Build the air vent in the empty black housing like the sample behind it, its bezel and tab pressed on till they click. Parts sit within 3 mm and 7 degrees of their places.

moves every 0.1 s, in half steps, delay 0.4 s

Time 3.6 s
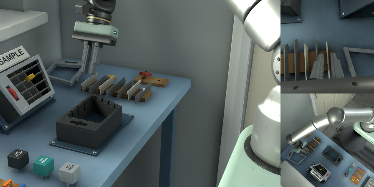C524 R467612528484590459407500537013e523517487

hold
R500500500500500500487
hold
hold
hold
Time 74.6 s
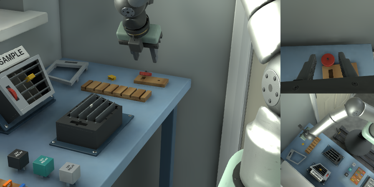C524 R505607553519582554594500467045e536502465

R500544500
R498536499500498500500
R498524499
R500514500
hold
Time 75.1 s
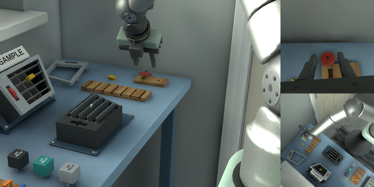C524 R505613553517582554595500470042e535505467

R502502501
R500500500500500500487
R500500500
hold
hold
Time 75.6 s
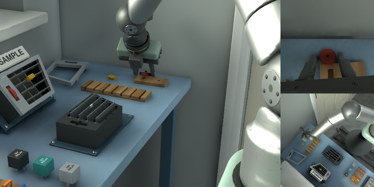C524 R505618553517582554596500471042e534507468

R500500500500500500495
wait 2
R500482500
R499460496
R496436484496500501500
R488424469489502503500
R479436439482502505500
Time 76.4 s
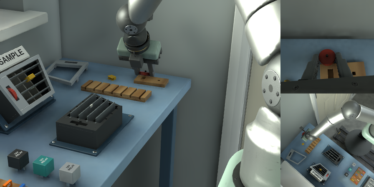C524 R505617553517582554596500471034e534506468

R470460414475502507500
R463480401470502510500
R460492396470502510500
R461498394470502510500e520484489
R460498392468504509500e521490494
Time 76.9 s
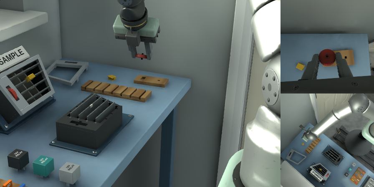C524 R502601543515588546595500470034e540497462

R463498393467504511500
R460500392467502511500
R461500394467502511500
R461498392469502512500
R462498390469504512500e526512516
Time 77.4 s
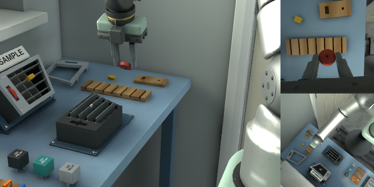C524 R490599511505599516595500467034e546489456

R460498392468504509500e541532537
R461500394467502511500e544548547
R461500394469502512500e540554548
R464504399472502510500e531560549
R466510411474502511500e518558543
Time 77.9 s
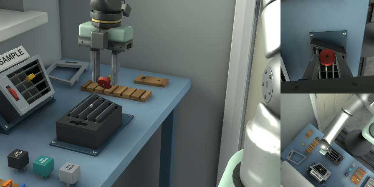C524 R479598481496599487594500465034e552491459

R478522441481502507500e505544531
R491528474491502503500
R496520493
hold
R500502500
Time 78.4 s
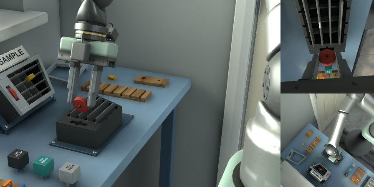C524 R470600456486592464593500464034e558505470

hold
hold
R499504502498500499500
R499508502496498501500
R499506498
R499502496498500501500
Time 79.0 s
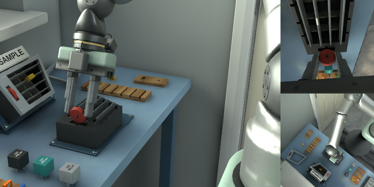C524 R469603455485592463593500463034e558507471

R499502498491500503500
R501504502484500506500e526548525
R501506502483500507500e533562531
R501506502483500507500
R501506502486500506500
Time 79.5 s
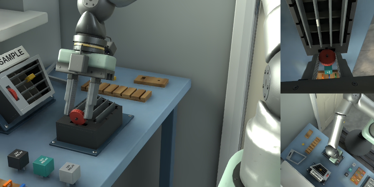C524 R469604455485590460593500464034e559510473

R501508502488500505500
R499508502491500503500
R499506502
hold
hold
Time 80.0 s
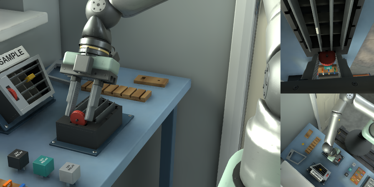C524 R470606456480583447593500464034e564522479

R501502498500500500510
hold
hold
hold
R500494500e506508502
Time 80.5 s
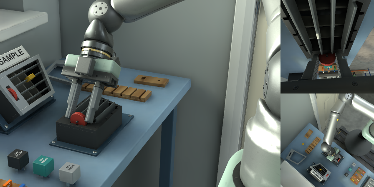C524 R470607456479580444593500464034e565525480

R500478500e512510502
R500458508502500499500e511498497
R496440526509498497500e501472490
R494444548519498493480e484456485
R490476574526496489500
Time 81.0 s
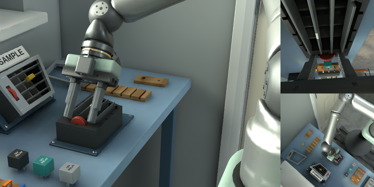C524 R470606456478580444593500464044e566526480

R487504590533494489500
R488512597534494490500
R490512597535494488500
R487514598537494488500
R488516597536494490500e454494494
